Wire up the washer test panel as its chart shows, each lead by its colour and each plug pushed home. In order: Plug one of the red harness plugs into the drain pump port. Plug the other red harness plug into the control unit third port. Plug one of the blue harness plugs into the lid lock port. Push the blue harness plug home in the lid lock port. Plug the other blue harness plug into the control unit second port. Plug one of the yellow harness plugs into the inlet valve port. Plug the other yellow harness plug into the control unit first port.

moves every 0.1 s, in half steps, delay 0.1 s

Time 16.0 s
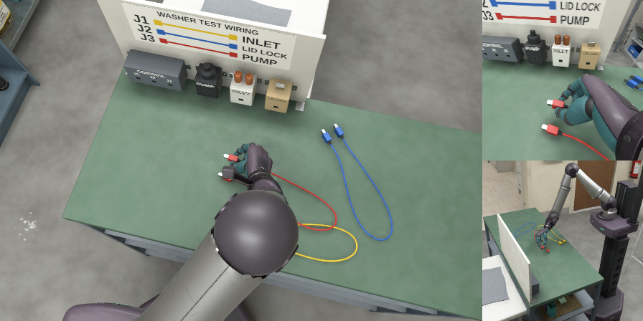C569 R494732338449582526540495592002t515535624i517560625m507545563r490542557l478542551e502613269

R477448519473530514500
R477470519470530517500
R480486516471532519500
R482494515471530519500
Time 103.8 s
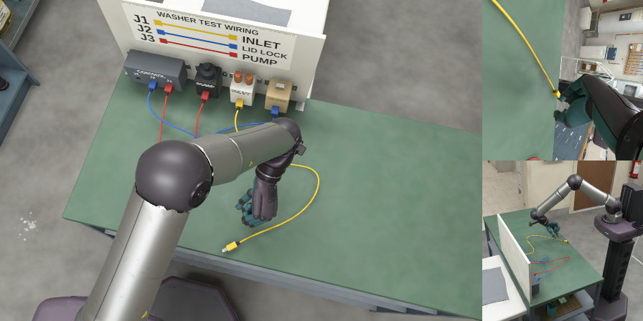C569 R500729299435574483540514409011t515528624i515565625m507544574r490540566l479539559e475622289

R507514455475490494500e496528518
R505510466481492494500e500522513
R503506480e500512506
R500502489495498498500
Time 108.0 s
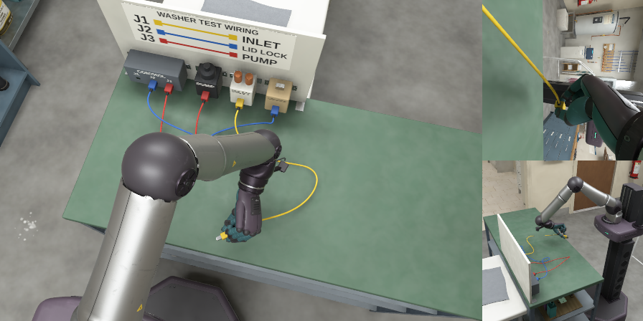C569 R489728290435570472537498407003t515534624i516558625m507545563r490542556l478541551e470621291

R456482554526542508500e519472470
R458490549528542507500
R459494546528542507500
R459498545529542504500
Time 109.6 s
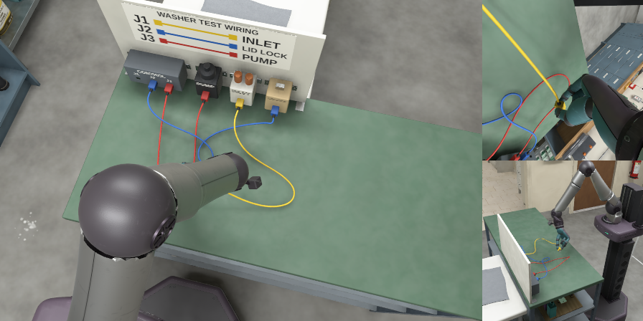C569 R461724328461555574457560432003t515534624i516558625m507545563r490543556l478541551e467600272

R453500547523540481500
R456500543520538480500
R461500539517532483500
R467500533514528485500e514506503
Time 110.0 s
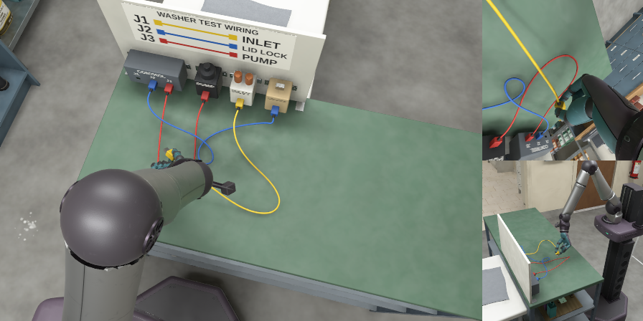C569 R454724337485547587451573452003t515534624i516558625m507545563r490543556l478541551e464597270

R470502528512524487500e486506515
R468502529510526486500e432500531
R467504533509526484500e373498543
R463502539510530481500e341502542
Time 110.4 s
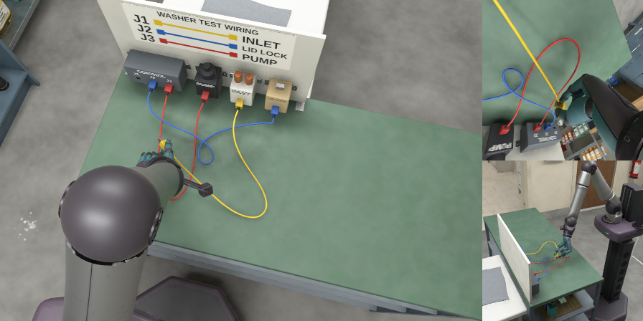C569 R449724343503541591451580465003t515534624i516558625m507545563r490543556l478541551e462598272

R465500544512532481500e323512534
R464500547513534478500
R466500546512532479500e302538511
R466500546512530479500e291556497
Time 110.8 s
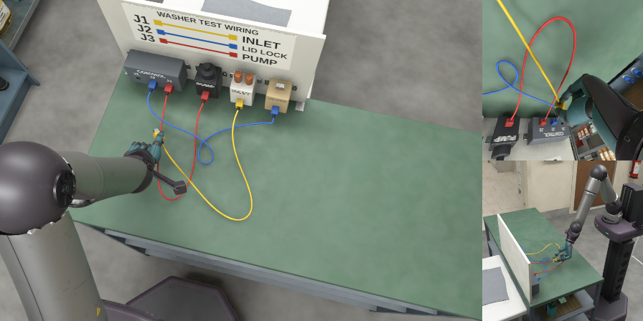C569 R444725350523535591455586478003t515534624i516558625m507545563r490543556l478541551e435599279

R466502546510530480500e285574481
R462502554511532477500e283600470
R458502562510536473500e302618463
R453504570509540471500
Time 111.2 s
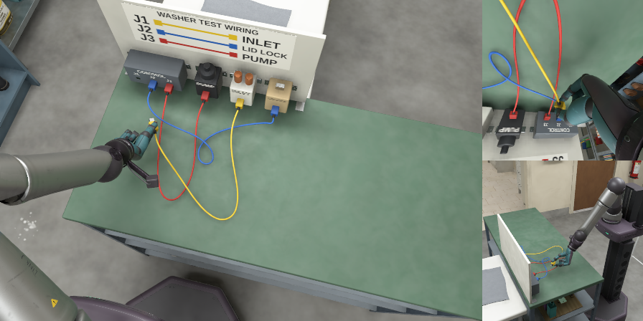C569 R439726358542527587463592489003t515534624i516558625m507545563r490543556l478541551e401610278

R452508573507542472500
R449514578507542472500e428616507
R449520584504542471500e468610535
R449524588503538473500e502602559
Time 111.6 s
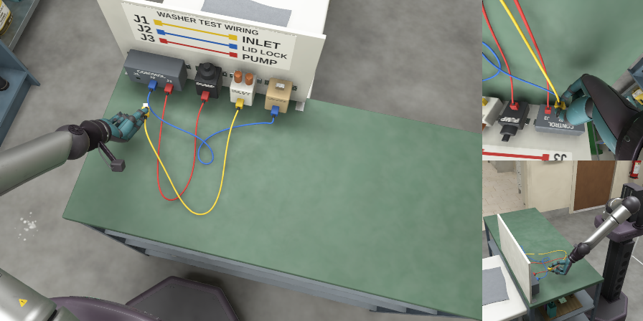C569 R432727370564516575477597499003t515534624i516558625m507545563r490543556l478541551e379629275

R451528588500536477500e532598578
R458526579498530484500e551588582
R467524567500524487500e559582576
R476516551e551562558
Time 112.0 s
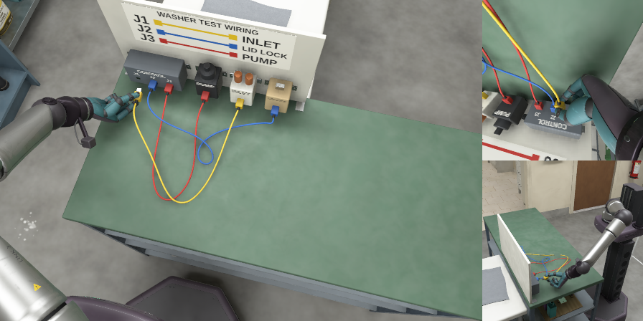C569 R424732384580506559492600502003t515534624i516558625m507545563r490543556l478541551e382646287

R485512535501506497500
R493506517
hold
hold
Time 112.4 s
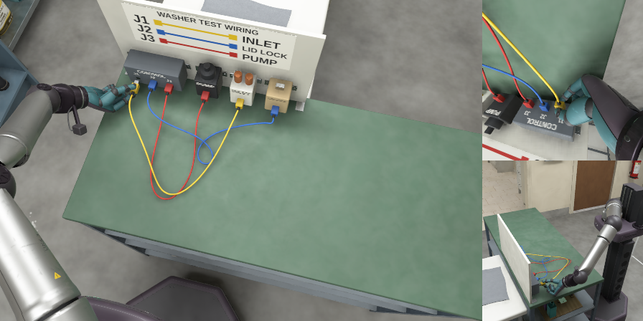C569 R421734391584503554495600502003t515534624i516558625m507545563r490543556l478541551e389654294

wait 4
R502498499
hold
hold
hold
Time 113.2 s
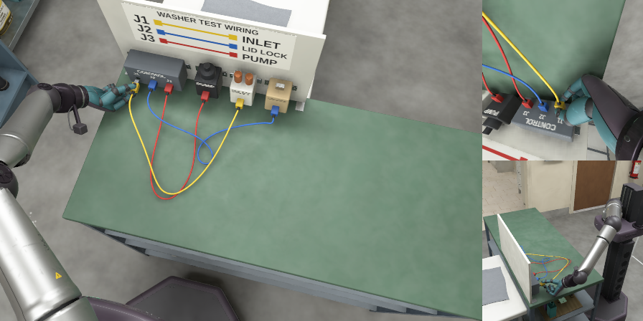C569 R421735392584503554495600502003t515534624i516558625m507545563r490543556l478541551e390655294

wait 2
R502496499499504498500
R501496504499506498500e515516512
R503498508499506498500e524518519
R503498509e521516518
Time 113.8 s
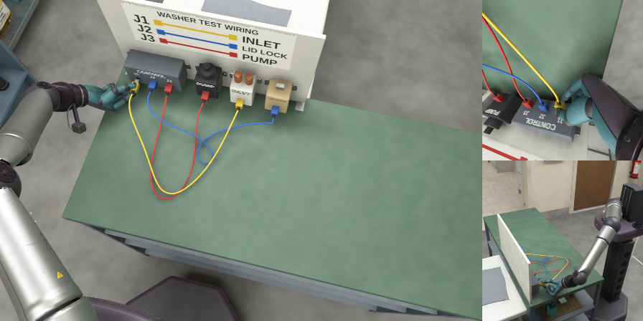C569 R421735392585503553495600502003t515534624i516558625m507545563r490543556l478541551e390656295

R506496511502502499500e518514515
R504496511e520512514
Re515510512
hold
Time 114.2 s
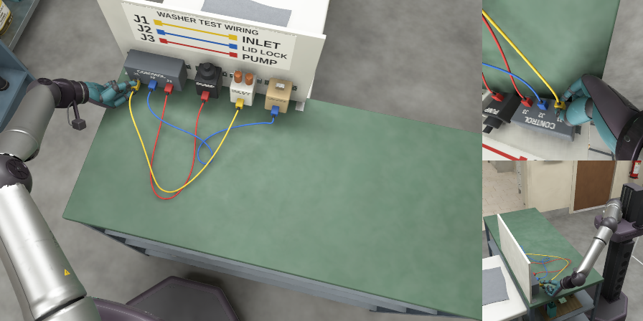C569 R421734394586502551496600502003t515534624i516558625m507545563r490543556l478541551e394657297

hold
hold
R505494507t502520493i503482493
R507494513t504531485i506471485m500499501r500500501
R508492516t505538480i508465480m500499500e520514514
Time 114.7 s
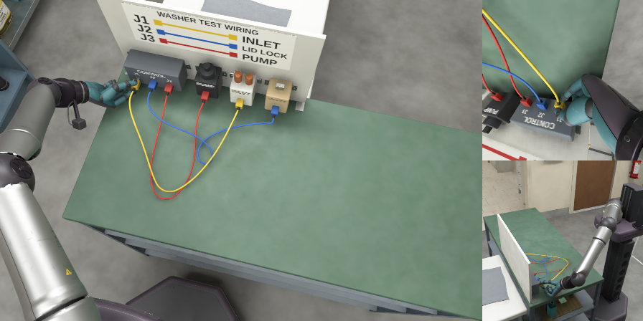C569 R421734395586502551496600502003t515534624i516558625m507545563r490543556l478541551e395658298

R509492518i508464479r499500500e525514517
R507490519r500500499e520516514
R507490521
R510490522
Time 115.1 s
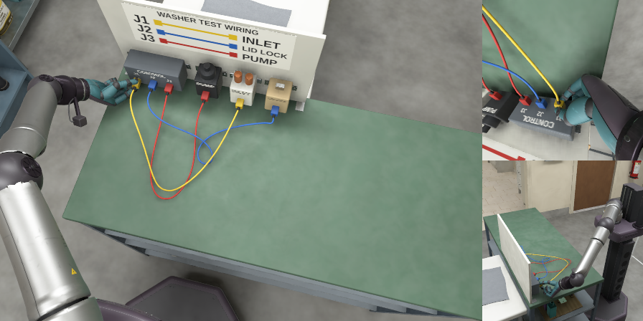C569 R422734396586503551496600502001t516536624i516559625m507545563r490543557l478541551e398659300

R509490520
hold
hold
hold
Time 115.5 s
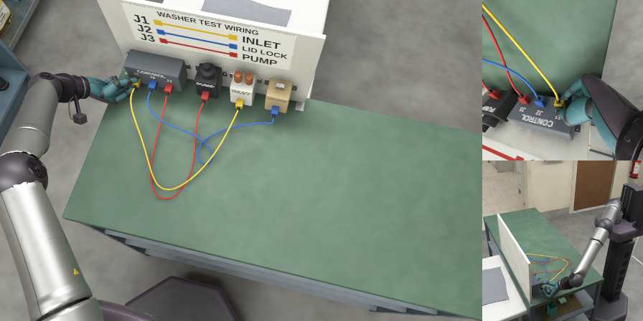C569 R422734397586503551496600502001t517536624i516559625m507544563r490543556l478541551e399662301

R505496509t502528487i505471486
R505502502t500510497i501489497
R504502501t500499500i500501500
R503502501t500497500i500503500
R497500497t500497500i500505500
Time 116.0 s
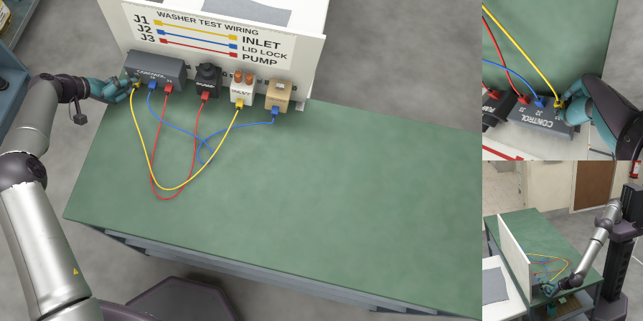C569 R422735397586502551496600502003t517534624i516559625m507544563r490543556l478541551e398661300

R487498488
R469492473t500499499
R454482461
R447462442t499499500m500500502r500499502l500499502
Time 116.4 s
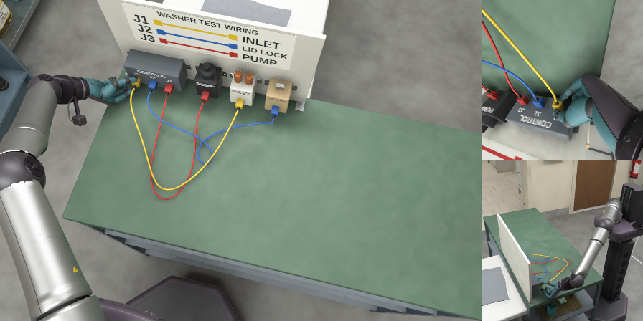C569 R420735397586502551496600503009t517531624i516564625m507544563r490543556l478541551e397660300

R446440426i499500500m500499506l500499503
R450422414t498499501r500498506
R455416410i499501500r500499504l501499505e461396438
R459414410m499500502e468400435
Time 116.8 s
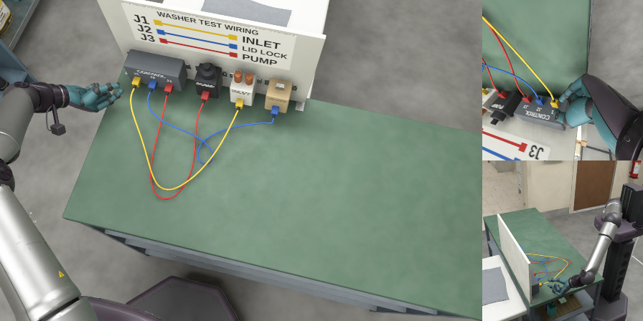C569 R411727386585502552496600503010t516529624i515564625m507543568r490541559l478540554e390647293

R460414412m499500502r500500502l500499504e474408433
R462418418r500500502l500500502e482418438
R467428427m500500502r500500502l500500502e489432445
R475442441m500500502r500500502e493448456
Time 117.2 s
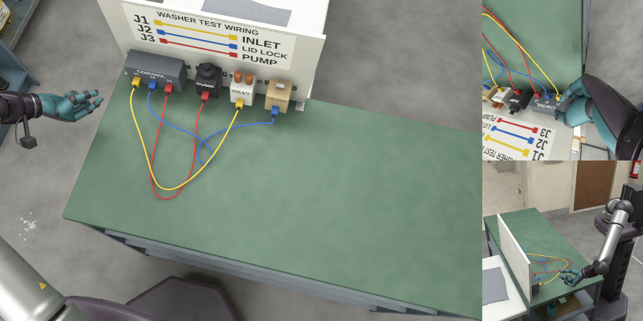C569 R403713372585502552496600503011t515529624i515565626m506543570r490541563l478539558e385630282

R482458455m500500502r500500502
R491474474m500500502
Rm500500502
Rm500501502
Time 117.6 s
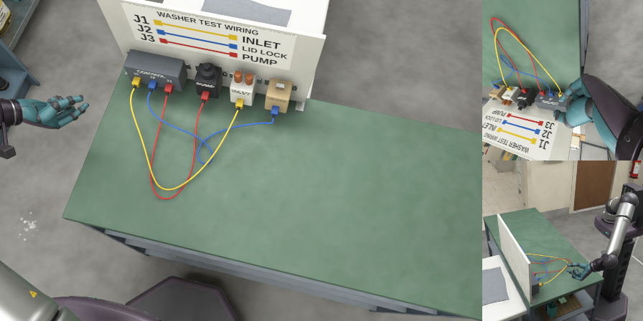C569 R399705364585502552496600503010t515529624i515566626m506543572r490541565l478539560e384623275

hold
hold
hold
hold
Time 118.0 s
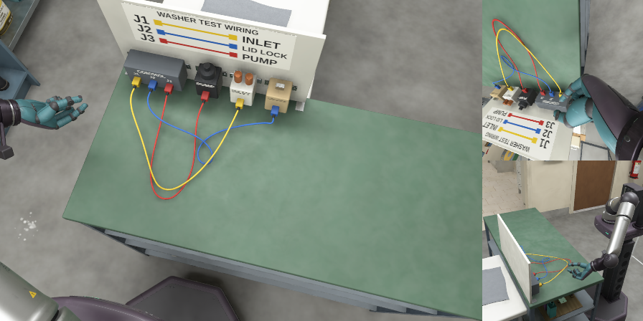C569 R399704364586502552496600503011t515529624i515566626m506544574r490541566l478539560e384622275

R501498497
hold
hold
hold
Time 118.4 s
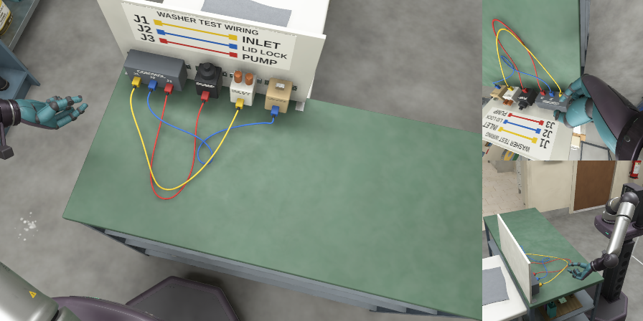C569 R399704364586502552496600503011t515529624i515566626m506544574r490541566l478539560e384622275

done
